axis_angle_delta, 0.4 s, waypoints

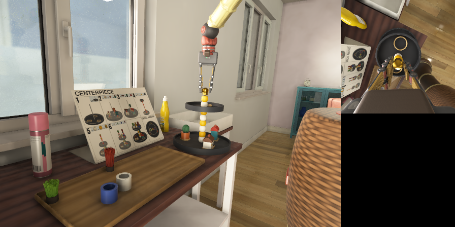R 614 -364 293, 0 0 -100, -93 -37 0, 30. Base. Camera 197 611 361, 53 -83 -19, -84 -54 4

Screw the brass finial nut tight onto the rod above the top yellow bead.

position: 0.0 0.1 -0.1; rotation: 0.01 0.00 -1.00 51.7; gripper: 2.7
base: 0.0 0.0 0.0
